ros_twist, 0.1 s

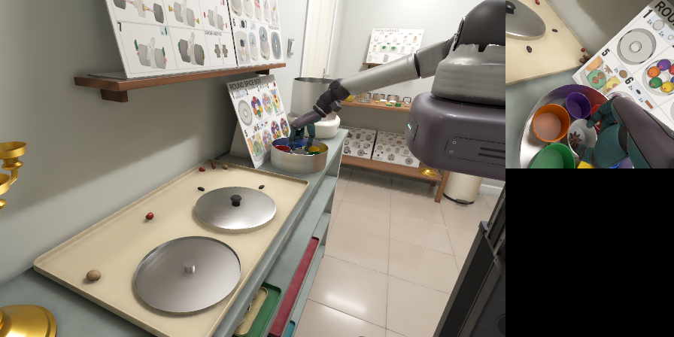R 453 -351 62, 0 0 -100, 92 39 0, 18, tips 15 24 124, 16 69 125, 7 44 67, -10 42 59, -22 41 54. Base. Camera 199 620 400, 38 -84 -40, -90 -43 4

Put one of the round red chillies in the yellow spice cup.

twist: {linear: {x: 0.038, y: 0.091, z: 0.110}, angular: {x: 0.01, y: 0.01, z: -0.37}}
gripper: {position: 0.019}
thumb: {thumb_x: 0.000, thumb_y: 0.000, thumb_z: 0.000}
index: {index_x: 0.000, index_y: 0.000, index_z: 0.000}
middle: {middle_x: 0.000, middle_y: 0.003, middle_z: 0.013}
ring: {ring_x: 0.000, ring_y: 0.005, ring_z: 0.014}
little: {little_x: 0.008, little_y: -0.013, little_z: 0.007}
cmd_vel: {linear: {x: 0.000, y: 0.000}, angular: {z: 0.00}}
